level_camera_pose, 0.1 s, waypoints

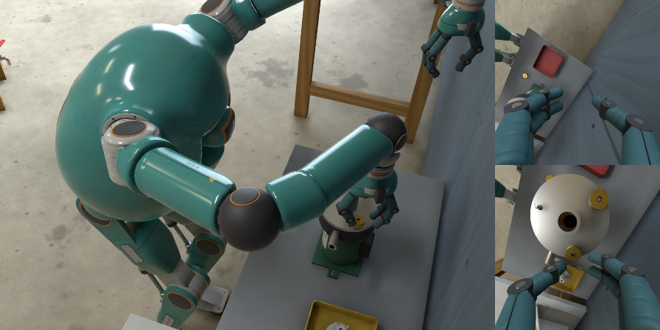R 241 896 696, 1 100 -1, 99 -1 14, 31, tips 0 -25 146, 12 23 147, -12 23 146. L 429 724 971, 0 100 0, 98 0 18, 41, tips 0 30 145, 12 -29 146, -12 -29 146. Base. Camera 1098, 1 73 69, 100 -1 0
R560724424501600499599499514031t500500500i500500500m500500500 L607681493500600500598500518041t500500500i500500500m500500500 B500500500

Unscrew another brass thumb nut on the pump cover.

R559723427501600499588499452031t500501499m500501500 L607681493501600499599500517042
